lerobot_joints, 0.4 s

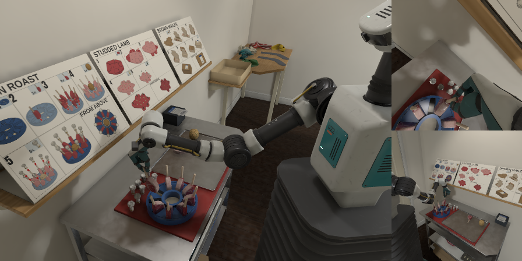R joints 45 2 65 -9 -93 24, 601 -277 195, -27 10 -96, 84 -45 -29, 0, tips 16 37 124, 16 56 125, 7 44 67, -10 42 60, -22 40 54. Torso joints 444. Base. Camera 507 515 884, -11 -83 -54, -99 11 3
{"j1.pos": 45.4, "j2.pos": 2.4, "j3.pos": 65.2, "j4.pos": -8.8, "j5.pos": -92.9, "j6.pos": 23.9, "grip.pos": 0, "thumb_x.pos": 15.7, "thumb_y.pos": 36.8, "thumb_z.pos": 124.4, "index_x.pos": 16.1, "index_y.pos": 55.7, "index_z.pos": 125.4, "middle_x.pos": 6.7, "middle_y.pos": 43.9, "middle_z.pos": 67.3, "ring_x.pos": -9.7, "ring_y.pos": 41.6, "ring_z.pos": 59.8, "little_x.pos": -21.6, "little_y.pos": 40.4, "little_z.pos": 54.2, "t1.pos": 443.6, "forward.pos": 0.0, "left.pos": 0.0, "turn_left.pos": 0.0}

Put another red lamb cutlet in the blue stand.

{"j1.pos": 45.0, "j2.pos": 0.8, "j3.pos": 66.4, "j4.pos": -8.2, "j5.pos": -92.9, "j6.pos": 18.8, "grip.pos": 0, "thumb_x.pos": 16.2, "thumb_y.pos": 43.1, "thumb_z.pos": 122.4, "index_x.pos": 16.6, "index_y.pos": 50.4, "index_z.pos": 123.7, "middle_x.pos": 6.7, "middle_y.pos": 43.9, "middle_z.pos": 67.4, "ring_x.pos": -9.8, "ring_y.pos": 42.2, "ring_z.pos": 59.5, "little_x.pos": -21.3, "little_y.pos": 40.4, "little_z.pos": 54.3, "t1.pos": 443.6, "forward.pos": 0.2, "left.pos": -0.1, "turn_left.pos": 0.0}
